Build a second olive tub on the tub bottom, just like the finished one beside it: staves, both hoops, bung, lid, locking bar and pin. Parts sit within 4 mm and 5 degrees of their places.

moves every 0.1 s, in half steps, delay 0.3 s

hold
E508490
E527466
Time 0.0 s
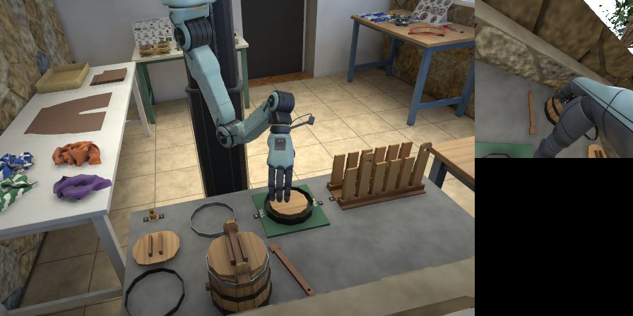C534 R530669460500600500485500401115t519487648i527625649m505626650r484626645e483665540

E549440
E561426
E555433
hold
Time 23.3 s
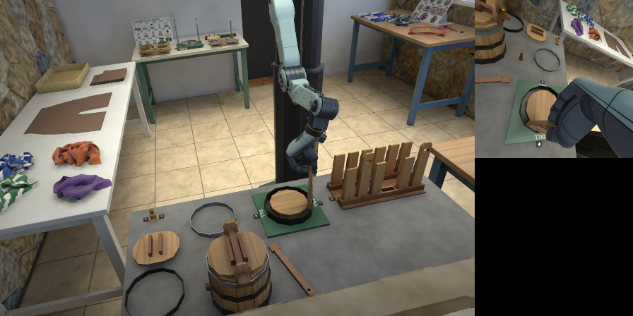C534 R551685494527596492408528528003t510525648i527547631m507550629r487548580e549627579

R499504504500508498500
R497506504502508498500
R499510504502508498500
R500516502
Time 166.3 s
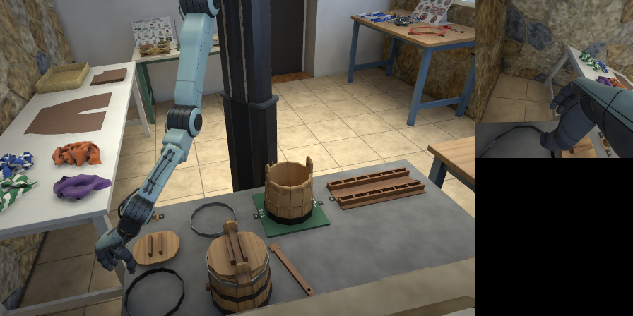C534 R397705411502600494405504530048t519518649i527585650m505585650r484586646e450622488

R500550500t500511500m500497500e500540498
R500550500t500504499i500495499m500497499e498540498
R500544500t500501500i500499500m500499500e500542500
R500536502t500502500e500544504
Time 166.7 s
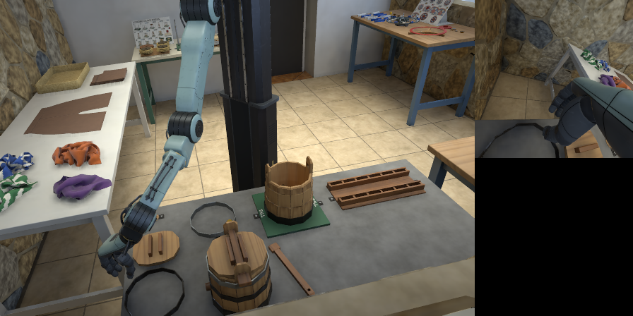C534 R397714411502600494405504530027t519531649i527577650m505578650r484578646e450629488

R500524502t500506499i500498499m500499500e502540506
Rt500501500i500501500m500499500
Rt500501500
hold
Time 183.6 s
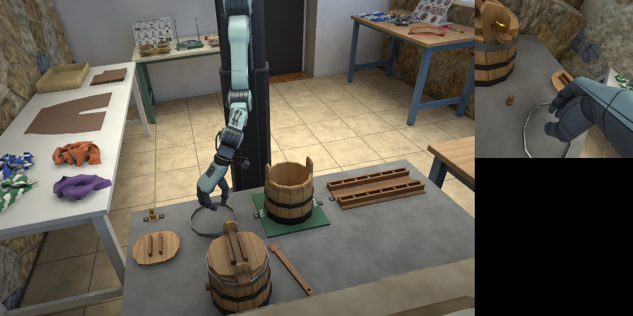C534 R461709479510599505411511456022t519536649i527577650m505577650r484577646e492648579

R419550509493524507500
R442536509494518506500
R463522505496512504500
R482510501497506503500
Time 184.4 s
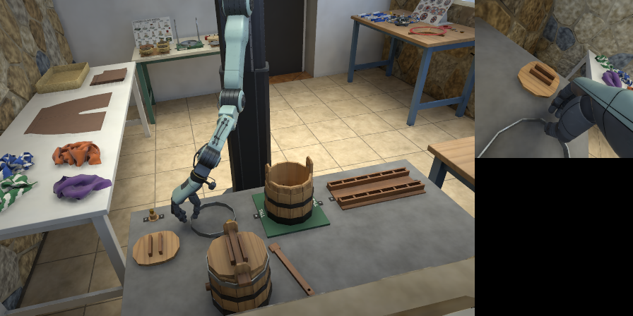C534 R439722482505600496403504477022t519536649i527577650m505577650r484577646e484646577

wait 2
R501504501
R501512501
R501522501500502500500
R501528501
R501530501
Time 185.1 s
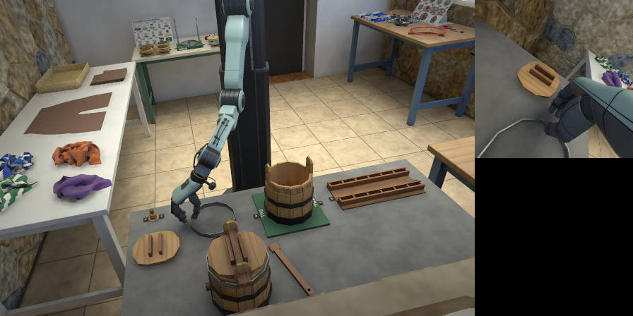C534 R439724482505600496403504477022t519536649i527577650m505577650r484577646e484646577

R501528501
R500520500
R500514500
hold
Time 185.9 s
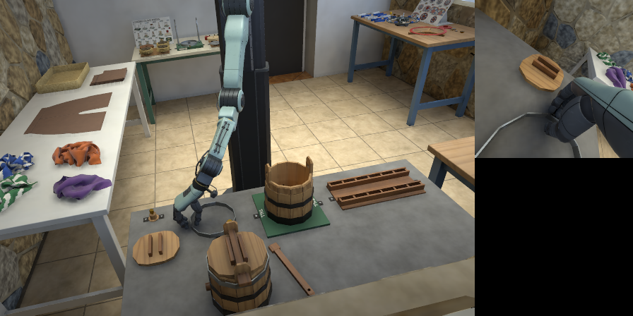C534 R439732482504600496402503478022t519536649i527577650m505577650r484577646e484644574

Rt500505500i500494500m500496500r500495500
R500502500t500505500i500494500m500496500r500495500
Rt500504500i500494500m500496500r500495500
Rt500504500i500494500m500496501r500494500
Rt500505500i500494499m500496500r500494500
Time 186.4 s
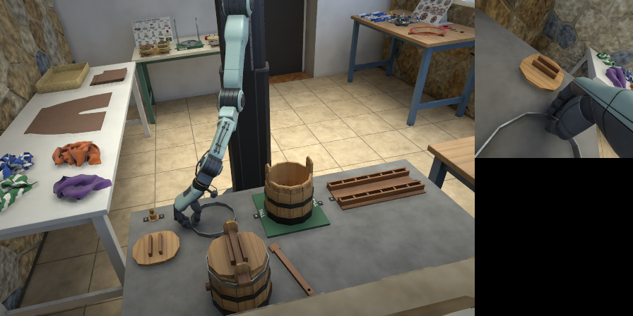C534 R439732482504600496402503478010t520541649i527570650m505571649r484571646e484644574

Rt500505500i500498499m500495500
Rt500501499i500497499m500499500r500499499
Rt501513495i499491497m500498499r500497499
Rt503524490i499484494m501495497r500496498
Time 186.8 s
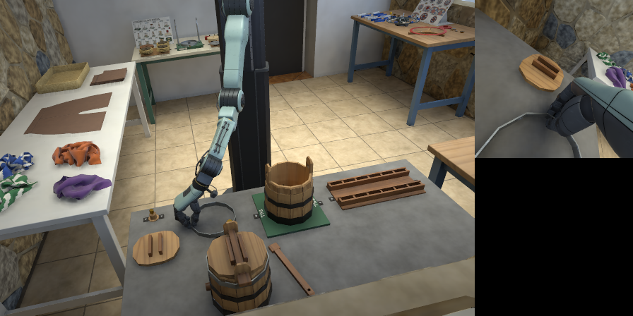C534 R439732482504600496402503478001t520545649i527565651m505566650r484565646e484644574

Rt504531486i499481492m501492496r501496498
Rr501495498
R499498499500500492500i498481492r501496498
R497494497505500482500
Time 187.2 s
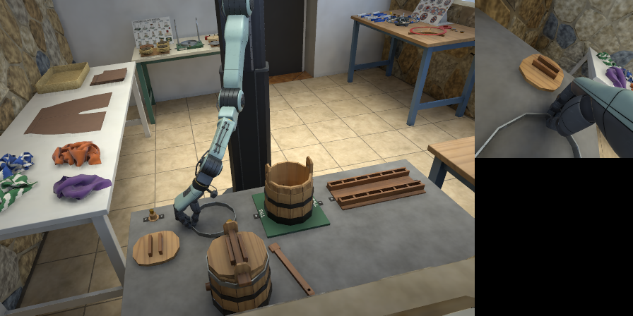C534 R439732482504600496402503478000t520547648i527564650m505565649r483563645e484644574

R492484497509500469500
R489470497509500458500
R489450497508498459500
R493430496508496468500t504531486m500494497r500499500
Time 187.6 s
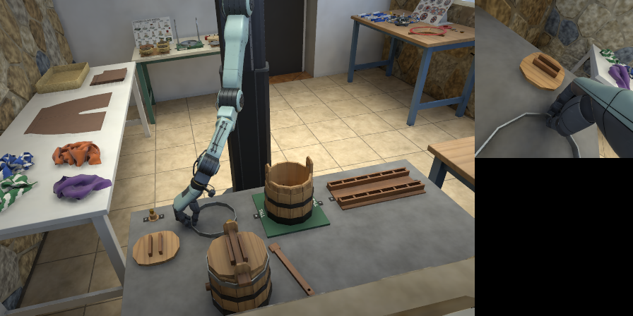C534 R439731482514599498403513478000t519547648i525564650m506564649r484563645e480642572

R503412494505490479500
R513398490503482489500
R526394489503470494500
R536392485501462496500
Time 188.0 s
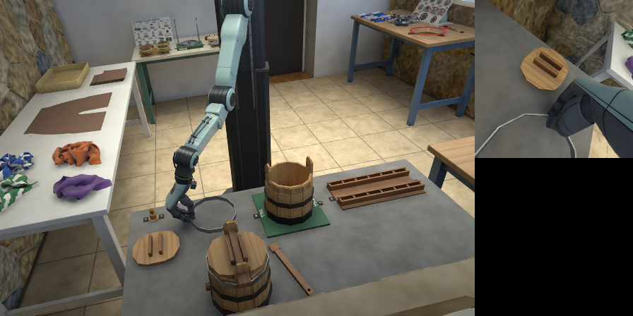C534 R439719482539592504411539478000t519546649i525564650m505564649r484561644e473639569

R544396482500458497500
R553398480500454497500
R564404483501454496500t504532486m500495498
R574410484503458497500
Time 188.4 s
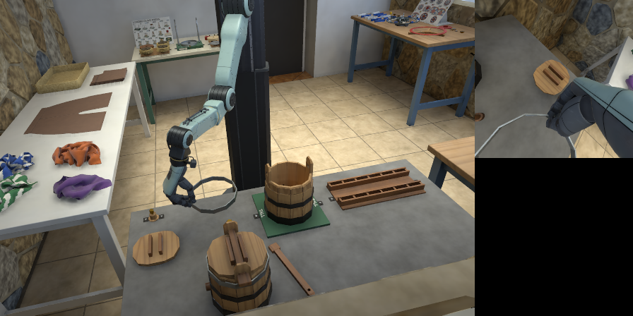C534 R445697480540591514420542458000t519546649i525564650m505564649r484561645e475639568

R581420486501462499500
R589428486500466497500
R596440490503470497500
R602452493503474497500
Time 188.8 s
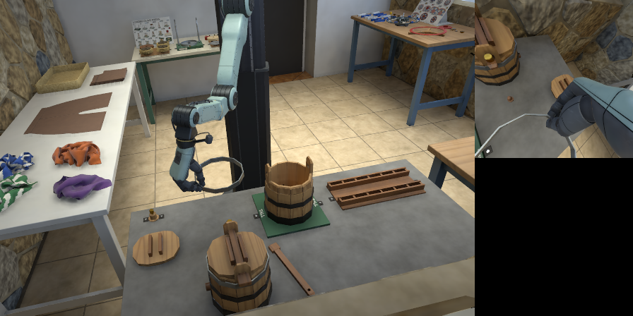C534 R462675476532591527440541431000t519546649i525564650m505564649r484561645e480636564

R608464496501478499500
R612476497501482499500
R612488500501484499500
R612496503501486499500
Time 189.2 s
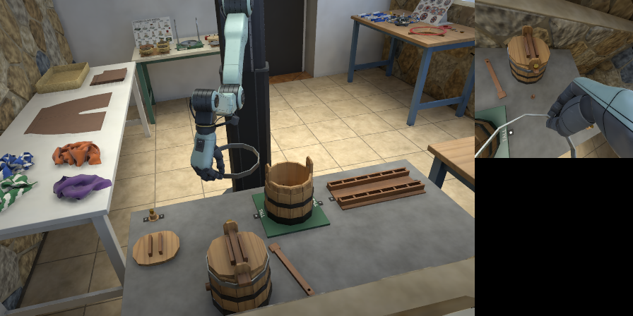C534 R481665475526591533454542421000t519545649i525564650m505564649r484562645e488635560

R612506506503488500500
R610512504503488500500
R605516504503488497500
R595518506501488499500
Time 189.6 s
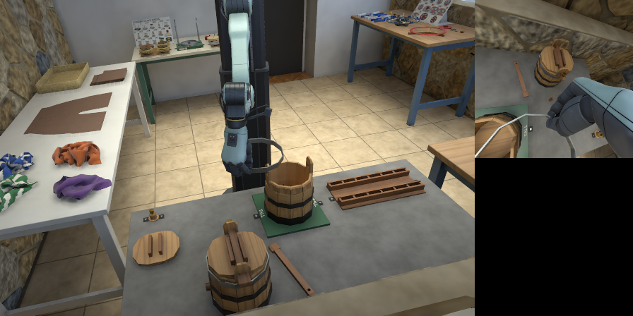C534 R509664475521591536464541416000t519545649i525564650m505564649r484562645e500635560

R568514507501490499500
R540508503
R518502502500498497500t504533485i501480491m501496498r500500501
R506500500
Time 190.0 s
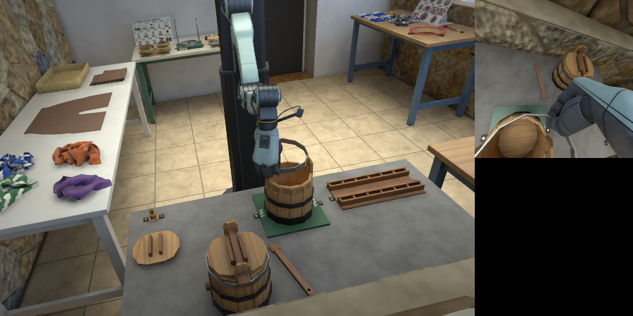C534 R529668477517591538472542414000t519545649i525564650m505564649r484562645e509635561

hold
R500498500r500498499
hold
R499498501503500500500
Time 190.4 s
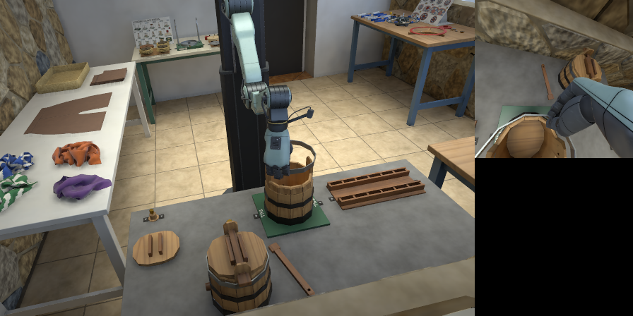C534 R532669477517591538473542413000t519545649i525563650m505564649r484562646e510635561

hold
hold
R500498500
hold
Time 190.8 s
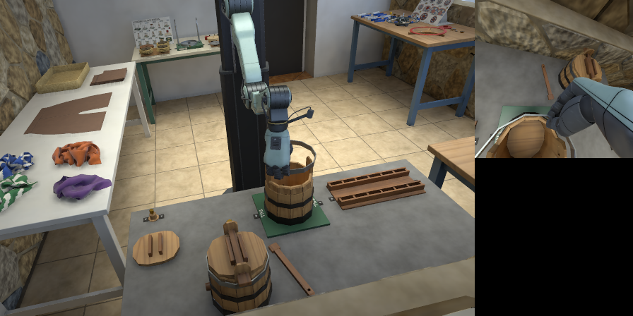C534 R532669477517591538473542413000t519545649i525563650m505564649r484562645e510635561

hold
R500500500501498499500
R500502500499496499500
R499506501496496499500
R501510501494496497500
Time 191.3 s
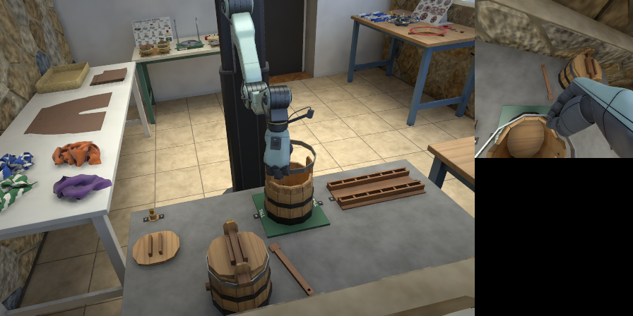C534 R532669477517591538474542413000t519545649i525563650m505564649r484562645e510635561

R501518501m500497499
R500526500499498499500
R499530499
R500534500
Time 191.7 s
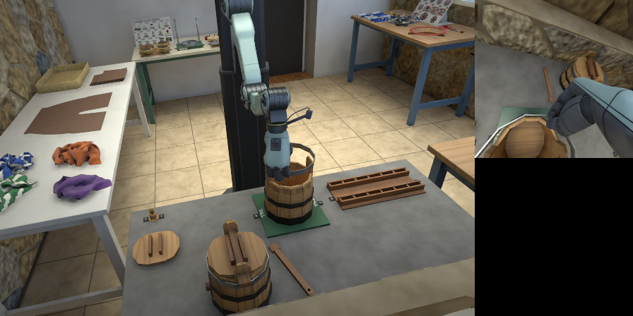C534 R532673477517592535477538411000t519545649i525563650m505564649r484562645e509637564

R499538501
R499538501
R500532500
R500526500
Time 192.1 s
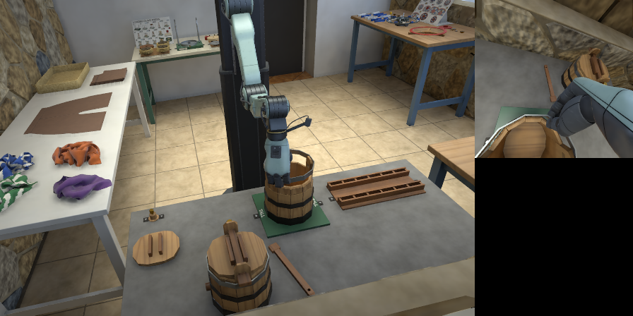C534 R532681477517592535477538410000t519545649i525563650m505564649r484562645e509639566

R500520500
R499512501
R499504501
hold
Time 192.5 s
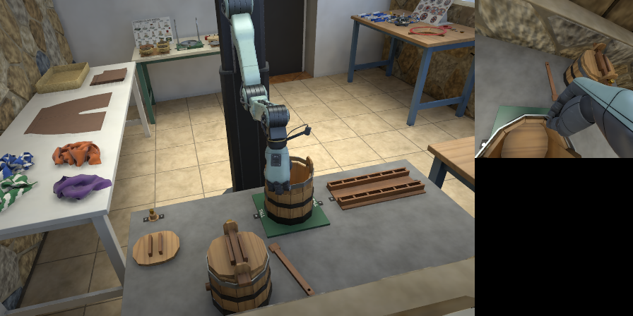C534 R532687476517592535477538410000t519545649i525563650m505564649r484562645e508640567

hold
hold
R500502500500500500500t502518494i501490496m500499500r500499500
Rt500499500i500499500m500499500r500499500
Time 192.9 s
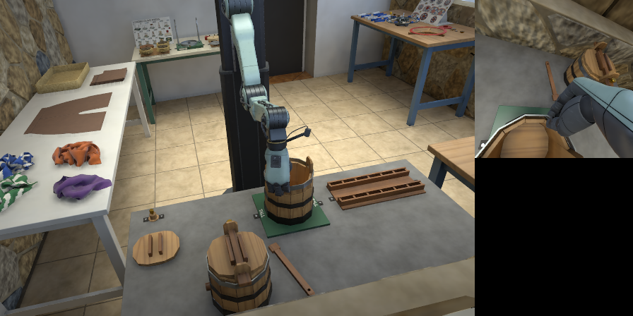C534 R532687477517592534477538410000t519545649i525563650m505564649r484562645e508640568

Ri500501500m500501500r500501500
hold
Rt500501499i500501499m500501499r500502500
Rm500502500r500502500
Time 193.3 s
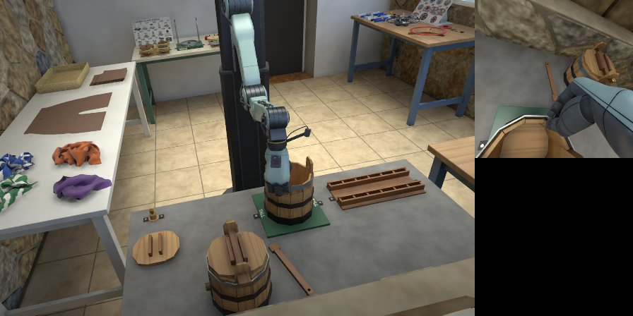C534 R532687476517592534477537410003t519542649i525565651m505565649r483562646e508640568

Rt500495500i499505500m500505500r500505500
Rt500492500i500509501m500508501r500509500
Ri502508500m500506501r500509500
Rt501498500i502504500
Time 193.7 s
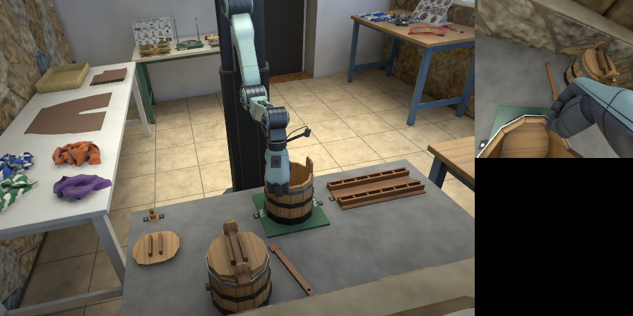C534 R532687477517592535477538410008t519541649i524568650m505569649r484566645e508640568

Rt501501500i502501500
Rt500502500
hold
Rt500501500
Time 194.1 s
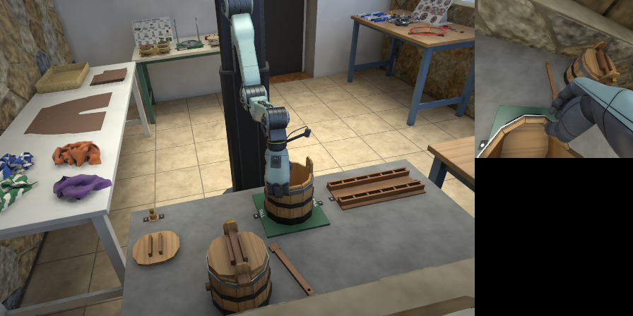C534 R532687477517592534477538410016t519538649i527574650m505573650r483574645e508640568

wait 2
R500492500
R500480500
R500462500
R500448500
R500440500
R500440500
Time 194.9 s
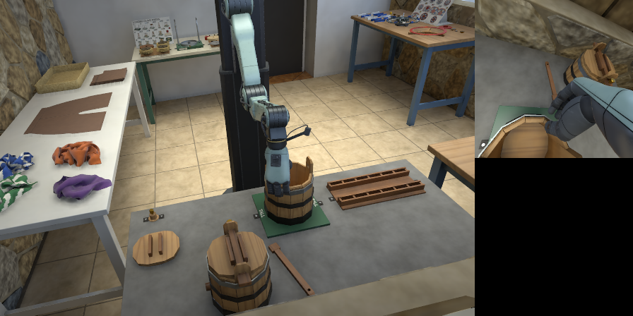C534 R532683477517592534477538410016t519538649i527574650m505573650r483574645e508640567

R500452500
R500470500
R500486500
hold
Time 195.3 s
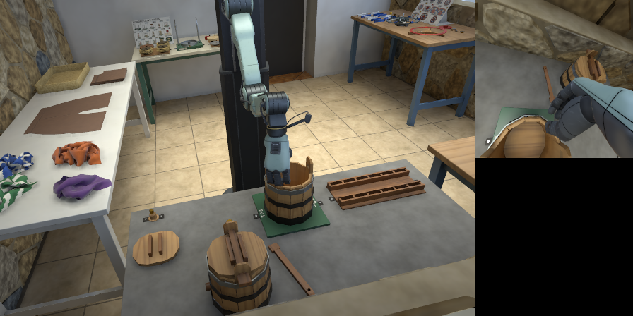C534 R532670477517592534477537410016t519538649i527574650m505573650r483574645e509637564

R500500500
hold
hold
Rt500495501i500508502m500497497r500499499
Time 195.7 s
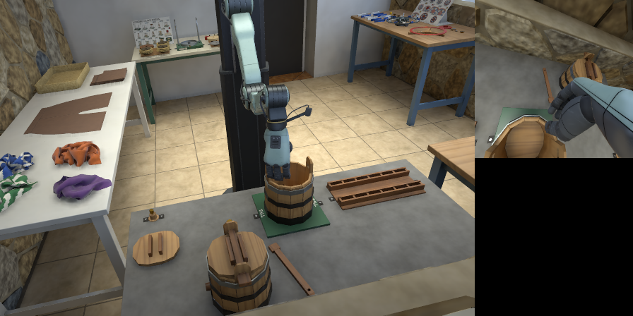C534 R532669477517592534477538410016t519538649i527574650m505573650r483574645e509637563

Rt500479503i498524503m501484483r501488491
Rt500464502i495539501m502477460r503474469
Rt500460499i494538498m503484450r503476450
Rt500469496i494527495m502495464r502491451
Rt500483496m501501483r500500468
Rm500501495
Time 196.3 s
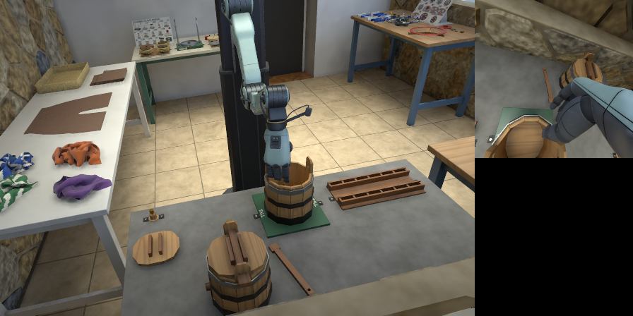C534 R532669477517592534477538410049t519511652i524606653m507552619r485552623e509637563

Rm500502496r500500495
Rm500501497
hold
hold
